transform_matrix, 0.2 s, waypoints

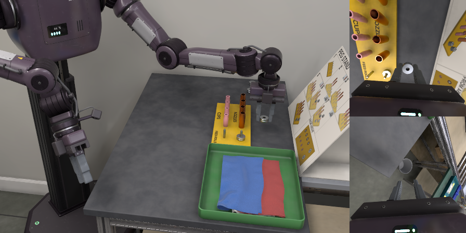R 574 -193 943, 53 0 -85, 85 0 53, 31. L 615 454 901, 0 0 -100, 75 66 0, 29. Base. Camera 1357 -510 1604, -68 53 -51, 62 79 -1
right matrix: 0.001 0.848 0.531 0.574 1.000 0.002 -0.003 -0.193 -0.004 0.531 -0.848 0.943; gripper: 0.031
left matrix: -0.663 0.748 0.003 0.615 0.748 0.663 0.001 0.454 -0.001 0.003 -1.000 0.901; gripper: 0.029
base: 0.000 0.000 0.000

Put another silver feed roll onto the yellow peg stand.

right matrix: 0.001 0.847 0.531 0.574 1.000 0.001 -0.002 -0.193 -0.002 0.531 -0.847 0.943
left matrix: -0.663 0.749 0.003 0.619 0.749 0.663 0.000 0.419 -0.002 0.002 -1.000 0.901; gripper: 0.001
